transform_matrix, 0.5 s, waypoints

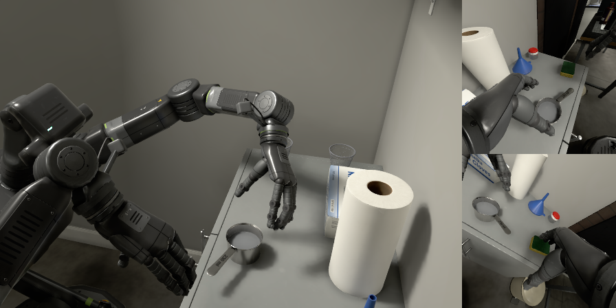R 515 -130 946, 0 0 -100, 100 0 0, 96, tips 15 -12 123, 21 106 124, 4 106 125, -13 107 122, -28 104 102. L 638 91 920, -38 -43 -82, -75 66 0, 96, tips 15 12 123, 21 -106 124, 4 -106 125, -13 -107 122, -28 -104 102. Camera 735 -488 1427, -21 81 -54, 97 25 0
right matrix: 0.001 1.000 -0.002 0.515 1.000 -0.001 0.000 -0.130 0.000 -0.002 -1.000 0.946; gripper: 0.096; thumb: 0.015 -0.012 0.123; index: 0.021 0.106 0.124; middle: 0.004 0.106 0.125; ring: -0.013 0.107 0.122; little: -0.028 0.104 0.102
left matrix: -0.541 -0.750 -0.380 0.638 -0.614 0.661 -0.431 0.091 0.574 0.000 -0.819 0.920; gripper: 0.096; thumb: 0.015 0.012 0.123; index: 0.021 -0.106 0.124; middle: 0.004 -0.106 0.125; ring: -0.013 -0.107 0.122; little: -0.028 -0.104 0.102

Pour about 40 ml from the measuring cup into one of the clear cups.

right matrix: 0.001 1.000 -0.002 0.515 1.000 -0.001 0.000 -0.130 -0.001 -0.002 -1.000 0.946
left matrix: -0.526 -0.765 -0.371 0.626 -0.627 0.644 -0.439 0.075 0.575 0.001 -0.818 0.883
